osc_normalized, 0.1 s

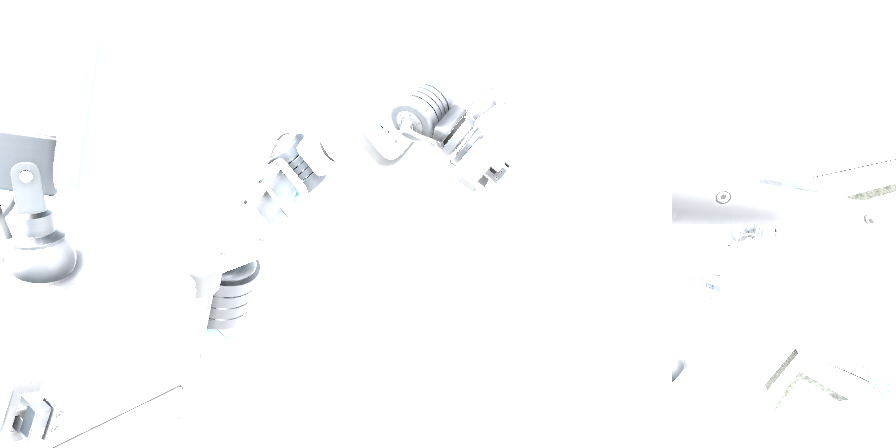R 315 -89 1375, -14 94 -30, 97 8 -23, 110. L 313 605 1317, 74 35 -57, 42 -91 0, 0. Camera 800 -312 1667, -65 67 -36, 72 69 0

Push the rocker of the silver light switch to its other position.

[0.000, 0.000, 0.000, 0.000, 0.000, 0.000, -1.00, 0.035, 0.027, -0.043, 0.000, 0.000, 0.000, 1.00]
